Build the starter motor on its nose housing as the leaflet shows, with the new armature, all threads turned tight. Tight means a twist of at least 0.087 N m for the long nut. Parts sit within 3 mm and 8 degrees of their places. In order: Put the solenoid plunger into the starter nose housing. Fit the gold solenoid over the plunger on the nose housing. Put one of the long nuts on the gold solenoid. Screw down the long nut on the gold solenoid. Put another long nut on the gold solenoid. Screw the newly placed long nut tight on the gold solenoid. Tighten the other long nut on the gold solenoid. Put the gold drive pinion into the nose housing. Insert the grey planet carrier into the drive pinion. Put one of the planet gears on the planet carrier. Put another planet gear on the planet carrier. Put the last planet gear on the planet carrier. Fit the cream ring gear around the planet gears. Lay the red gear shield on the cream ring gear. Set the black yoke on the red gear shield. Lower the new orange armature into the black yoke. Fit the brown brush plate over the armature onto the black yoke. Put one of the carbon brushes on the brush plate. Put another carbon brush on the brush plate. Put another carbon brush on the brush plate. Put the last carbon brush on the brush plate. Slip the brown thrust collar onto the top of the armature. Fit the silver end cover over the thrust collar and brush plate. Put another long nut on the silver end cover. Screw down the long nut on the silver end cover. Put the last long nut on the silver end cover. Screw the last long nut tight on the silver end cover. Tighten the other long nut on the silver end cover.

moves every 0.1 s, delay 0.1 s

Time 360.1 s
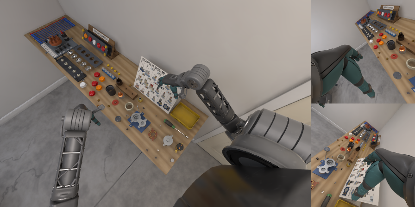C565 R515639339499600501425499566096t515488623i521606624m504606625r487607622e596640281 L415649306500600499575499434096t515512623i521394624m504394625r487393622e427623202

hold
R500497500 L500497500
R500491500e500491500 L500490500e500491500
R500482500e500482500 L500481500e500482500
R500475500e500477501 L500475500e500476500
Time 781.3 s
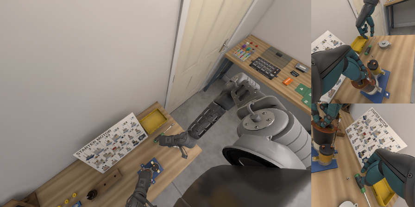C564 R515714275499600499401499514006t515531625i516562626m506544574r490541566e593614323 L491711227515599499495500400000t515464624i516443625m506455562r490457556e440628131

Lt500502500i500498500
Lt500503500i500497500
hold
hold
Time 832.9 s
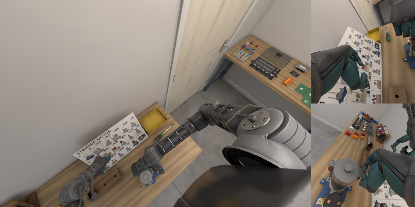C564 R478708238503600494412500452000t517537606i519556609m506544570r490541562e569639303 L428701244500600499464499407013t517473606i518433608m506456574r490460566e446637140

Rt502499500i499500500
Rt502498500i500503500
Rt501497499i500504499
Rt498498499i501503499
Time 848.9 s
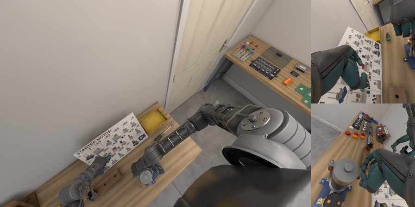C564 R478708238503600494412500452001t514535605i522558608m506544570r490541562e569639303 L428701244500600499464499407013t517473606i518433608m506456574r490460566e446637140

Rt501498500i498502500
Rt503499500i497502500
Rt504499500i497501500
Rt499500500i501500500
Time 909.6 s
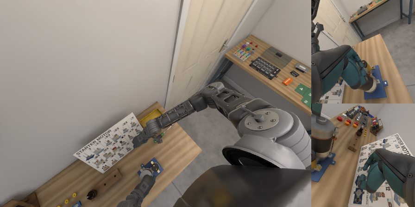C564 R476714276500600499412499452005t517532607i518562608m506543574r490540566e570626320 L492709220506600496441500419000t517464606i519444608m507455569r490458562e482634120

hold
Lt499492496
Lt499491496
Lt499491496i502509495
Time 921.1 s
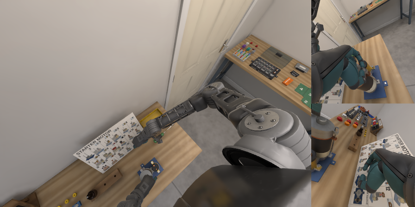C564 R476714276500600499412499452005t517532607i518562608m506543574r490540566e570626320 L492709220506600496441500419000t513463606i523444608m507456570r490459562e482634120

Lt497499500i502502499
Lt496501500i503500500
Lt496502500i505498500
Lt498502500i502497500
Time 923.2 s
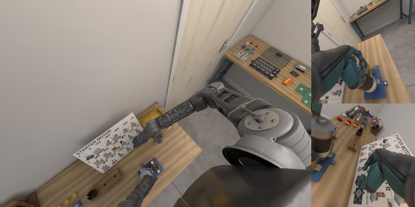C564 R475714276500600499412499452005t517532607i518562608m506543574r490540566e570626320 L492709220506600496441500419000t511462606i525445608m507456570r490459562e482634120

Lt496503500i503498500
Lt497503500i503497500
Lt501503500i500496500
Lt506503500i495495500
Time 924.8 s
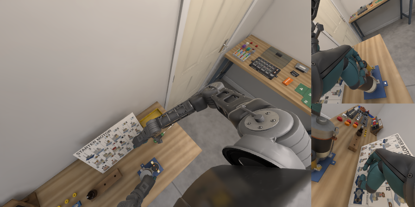C564 R476714276500600499412499452005t517532607i518562608m506543574r490540566e570626320 L492709220506600496441500419000t514463605i521443608m507456570r490459562e482634120

Lt500491497
Li499508496
Lt497499500i501501500
Lt496501500i503499500
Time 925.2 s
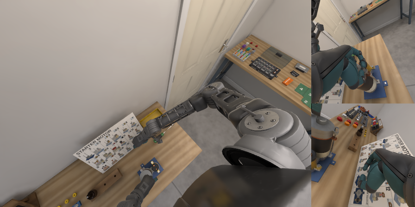C564 R476714276500600499412499452005t517532607i518562608m506543574r490540566e570626320 L492709220506600496441500419000t512462606i525445608m507456570r490459562e482634120

Lt496502500i504497500
Lt499503500i502497500
Lt504503499i497496499
Lt508503499i492496499
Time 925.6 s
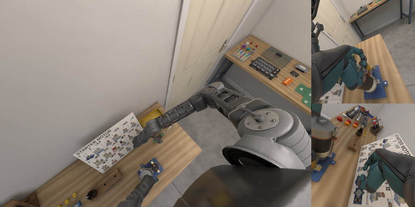C564 R476714276500600499412499452005t517532607i518562608m506543574r490540566e570626320 L492709220506600496441500419002t510465606i527441608m507456570r490459562e482634120

Lt509502500i491497500
Lt506500500i494500500
Lt503497499i499505499
Lt501493498i501509497
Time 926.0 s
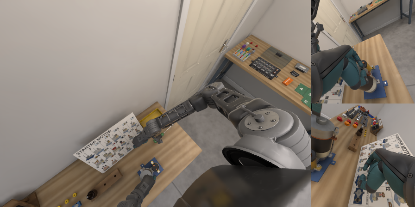C564 R476714276500600499412499452005t517532607i518562608m506543574r490540566e570626320 L492709220506600496441500419003t519466605i518440607m507456570r490459562e482634120

Lt501491497i502510497
Lt499492498
hold
Lt498492496i501508496
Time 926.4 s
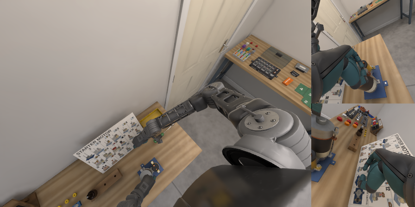C564 R475714276500600499412499452005t517532607i518562608m506543574r490540566e570626320 L492709220506600496441500419000t517465606i519443608m507456570r490459562e482634120

Li502508496
Lt498491496
Li502509496
Lt499491497
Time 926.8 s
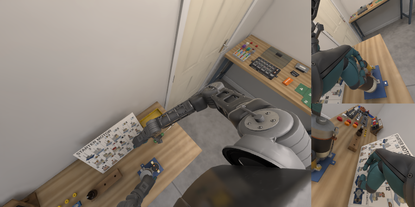C564 R476714276500600499412499452005t517532607i518562608m506543574r490540566e570626320 L492709220506600496441500419000t513463605i522444608m507456570r490459562e482634120

Lt501491497i500509496
hold
Lt497501500i502500500
Lt496503500i503497500
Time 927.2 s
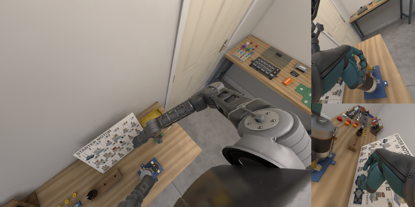C564 R476714276500600499412499452005t517532607i518562608m506543574r490540566e570626320 L492709220506600496441500419000t510462606i526446608m507456570r490459562e482634120

Lt497503500i502496500
Lt502503500i499495500
Lt507503500i494496500
Lt510503500i492497500
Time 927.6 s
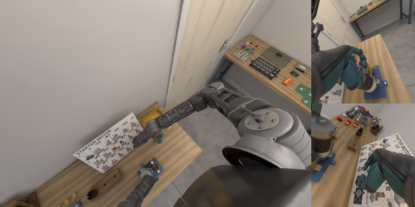C564 R476714276500600499412499452005t517532607i518562608m506543574r490540566e570626320 L492709220506600496441500419003t511466606i525440608m507456570r490459562e482634120

Lt508501500i493499500
Lt505498499i497503499
Lt501494498i500507497
Lt500491497i501510497
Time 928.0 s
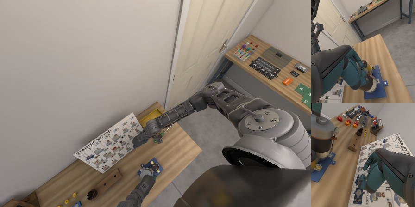C564 R475714276500600499412499452005t517532607i518562608m506543574r490540566e570626320 L492709220506600496441500419001t519465605i519442607m507456570r490459562e482634120

Lt498492497i501509497
hold
Li502508496
Lt499492497
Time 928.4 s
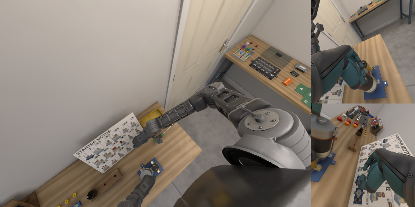C564 R476714276500600499412499452005t517532607i518562608m506543574r490540566e570626320 L492709220506600496441500419000t517464605i519443608m507456570r490459562e482634120

Lt499492497
Lt499491497i502508496
Lt499491496
hold
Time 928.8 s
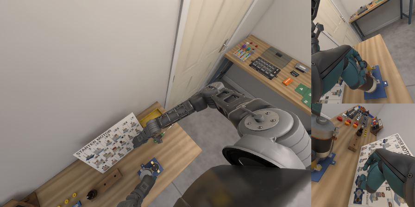C564 R476714276500600499412499452005t517532607i518562608m506543574r490540566e570626320 L492709220506600496441500419000t514463606i522444608m507456570r490459562e482634120

Lt500491496i500509496
Lt496499500i503502500
Lt495501500i504499500
Lt496502500i504497500
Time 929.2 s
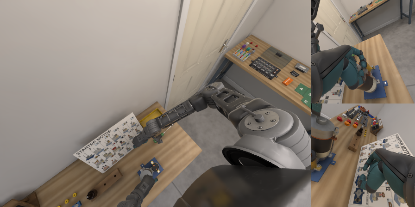C564 R476714276500600499412499452005t517532607i518562608m506543574r490540566e570626320 L492709220506600496441500419000t510463606i526445608m507456570r490459562e482634120

Lt500503500i501496500
Lt505503500i496495500
Lt509503500i492496500
Lt509502500i492497500
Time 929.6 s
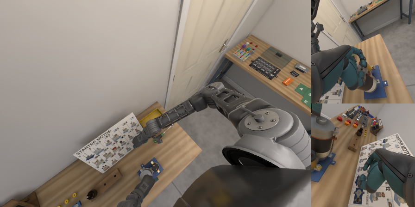C564 R476714276500600499412499452005t517532607i518562608m506543574r490540566e570626320 L492709220506600496441500419004t514466606i523439608m507456570r490459562e482634120

Lt506500499i495501499
Lt502496499i498506498
Lt501492498i501510497
Lt498491497i501510497
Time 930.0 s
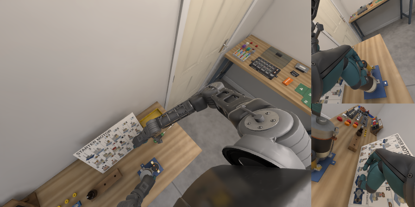C564 R475714276500600499412499452005t517532607i518562608m506543574r490540566e570626320 L492709220506600496441500419001t519465605i519442607m507456570r490459562e482634120

hold
Li502508497
Lt499492496i502508496
hold
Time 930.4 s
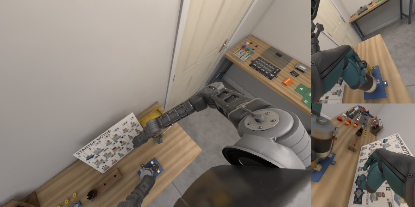C564 R476714276500600499412499452005t517532607i518562608m506543574r490540566e570626320 L492709220506600496441500419000t516464606i519443608m507456570r490459562e482634120

Lt499492497i502508496
Lt498491497
hold
Lt500491496i500509496
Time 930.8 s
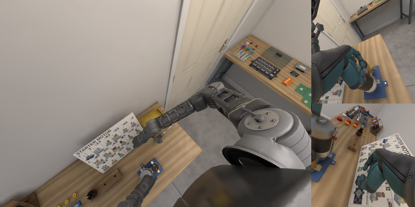C564 R476714276500600499412499452005t517532607i518562608m506543574r490540566e570626320 L492709220506600496441500419000t513463606i523444608m507456570r490459562e482634120

Lt497499500i502502500
Lt496501500i503500500
Lt495502500i503497500
Lt498502499i502496499
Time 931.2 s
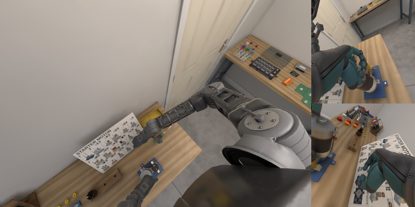C564 R476714276500600499412499452005t517532607i518562608m506543574r490540566e570626320 L492709220506600496441500419000t509463606i527444608m507456570r490459562e482634120

Lt503503499i498496499
Lt508503500i493496500
Lt510503500i491497500
Lt507501500i494499500
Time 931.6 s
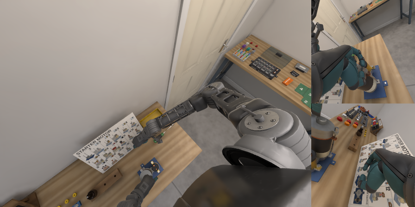C564 R476714276500600499412499452005t517532607i518562608m506543574r490540566e570626320 L492709220506600496441500419004t515467605i521439608m507456570r490459562e482634120

Lt504497499i498504499
Lt501493498i501508498
Lt500491497i501510497
Lt498492498i501508497
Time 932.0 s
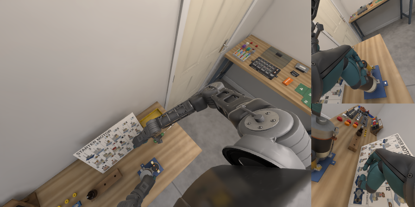C564 R476714276500600499412499452005t517532607i518562608m506543574r490540566e570626320 L492709220506600496441500419001t519465605i519443607m507456570r490459562e482634120

hold
hold
Lt499492496i502508496
Lt499491496i503509496
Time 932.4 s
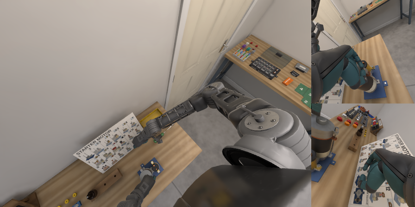C564 R476714276500600499412499452005t517532607i518562608m506543574r490540566e570626320 L492709220506600496441500419000t516464606i519443608m507456570r490459562e482634120

Lt498491496
Lt499491497
hold
Lt500491497i499509496
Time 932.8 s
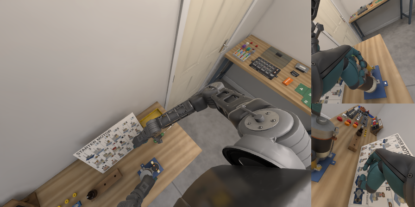C564 R476714276500600499412499452005t517532607i518562608m506543574r490540566e570626320 L492709220506600496441500419000t513463606i523444608m507456570r490459562e482634120

Lt497500500i503501500
Lt495502499i505499499
Li504497499
Lt500503500i500496500
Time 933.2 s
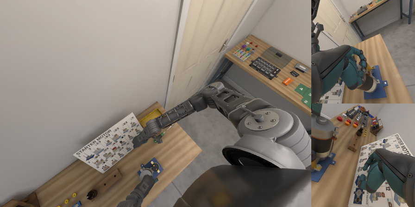C564 R476714276500600499412499452005t517532607i518562608m506543574r490540566e570626320 L492709220506600496441500419000t508464605i528443607m507456570r490459562e482634120

Lt506503500i495495500
Lt509503500i491496500
Lt509502500i492498500
Lt505499500i496502500
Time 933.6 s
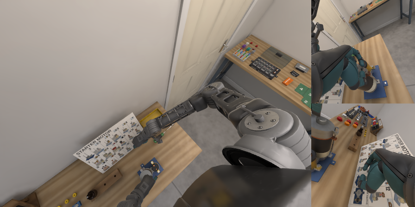C564 R476714276500600499412499452005t517532607i518562608m506543574r490540566e570626320 L492709220506600496441500419005t517467605i519438607m507456570r490459562e482634120

Lt502495499i500507499
Lt501491497i502510497
Lt499491497i502509497
hold
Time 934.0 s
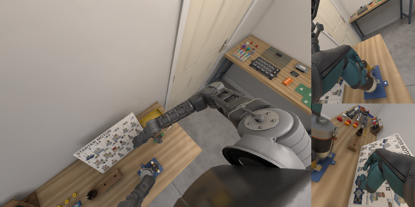C564 R475714276500600499412499452005t517532607i518562608m506543574r490540566e570626320 L492709220506600496441500419001t519465606i519443608m507456570r490459562e482634120

Lt498492497i501508496
hold
Lt498492496i501509496
Lt499491496i502509496
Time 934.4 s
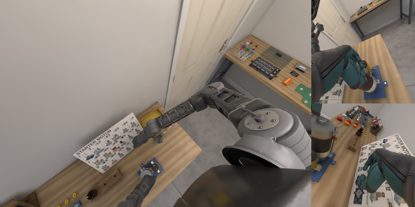C564 R476714276500600499412499452005t517532607i518562608m506543574r490540566e570626320 L492709220506600496441500419000t515464606i520443608m507456570r490459562e482634120

Lt499491496
Lt500491497
Li499508496
Lt497499500i502502499
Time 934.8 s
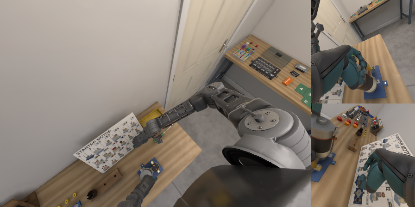C564 R476714276500600499412499452005t517532607i518562608m506543574r490540566e570626320 L492709220506600496441500419000t513463606i523444608m507456570r490459562e482634120

Lt496501499i504499499
Lt495502499i504498499
Lt499503500i502497500
Lt504503500i497496500
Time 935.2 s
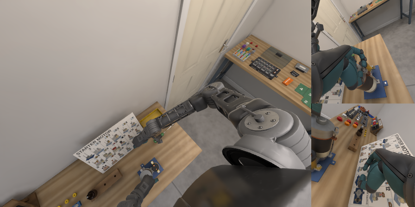C564 R476714276500600499412499452005t517532607i518562608m506543574r490540566e570626320 L492709220506600496441500419000t508464605i528443607m507456570r490459562e482634120

Lt509503500i493496500
Lt509502500i491497500
Lt506500500i494500500
Lt503497499i498505499
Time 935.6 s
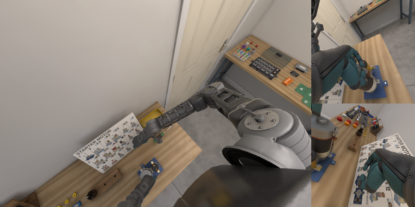C564 R476714276500600499412499452005t517532607i518562608m506543574r490540566e570626320 L492709220506600496441500419004t518467605i518439607m507456570r490459562e482634120

Lt501493498i501509498
Lt501491497i502510497
Lt499492498
Lt498492497
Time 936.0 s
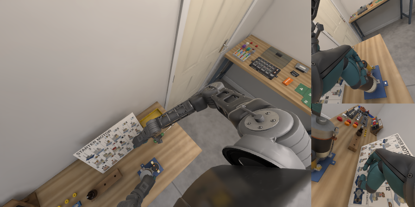C564 R475714276500600499412499452005t517532607i518562608m506543574r490540566e570626320 L492709220506600496441500419000t518465606i519443608m507456570r490459562e482634120

hold
Lt499492496i502508496
Lt499491496
Lt499491497i502509496
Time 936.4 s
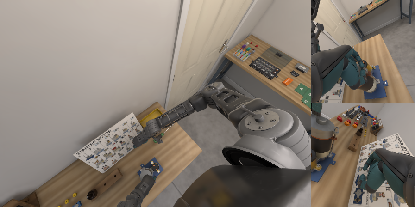C564 R475714276500600499412499452005t517532607i518562608m506543574r490540566e570626320 L492709220506600496441500419000t515464606i521443608m507456570r490459562e482634120

Lt499491497
Li500509496
Lt501491497
Lt502495498i499505497
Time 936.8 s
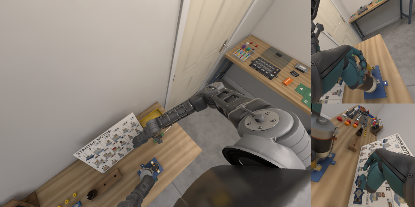C564 R475714276500600499412499452005t517532607i518562608m506543574r490540566e570626320 L492709220506600496441500419000t511462606i526446608m507456570r490459562e482634120

Lt499500499i501500498
Lt497503500i503496500
Lt498504500i502496500
Lt502504500i498495500
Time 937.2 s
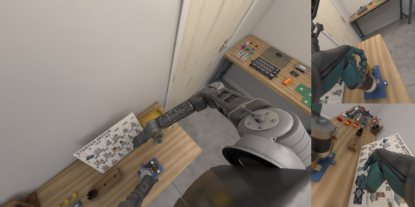C564 R476714276500600499412499452005t517532607i518562608m506543574r490540566e570626320 L492709220506600496441500419000t509464606i528443608m507456570r490459562e482634120

Lt506503500i494496500
Lt508502500i492497500
Lt499500500i501500500
Lt500501500i499499500m500500502r500500501
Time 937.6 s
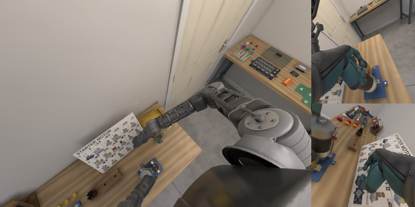C564 R476714276500600499412499452005t517532607i518562608m506543574r490540566e570626320 L492709220506600496441500419004t515467606i522439608m507456570r490459562e482634120

Lt503502501i497498500m499501504r500501504
Li495498500
Lt503496500i497504500
Lt501495500
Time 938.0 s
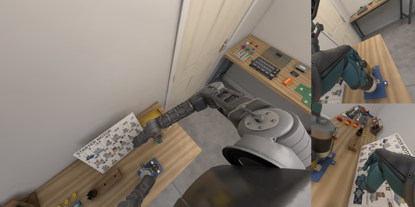C564 R476714276500600499412499452005t517532607i518562608m506543574r490540566e570626320 L492709220506600496441500419005t518467606i519438608m506457574r490460566e482634120

Lt500496500i500505500
Lt500502500i501505500
Lt500502499i500501499
Lt500498498i500502498m500500499r500500498
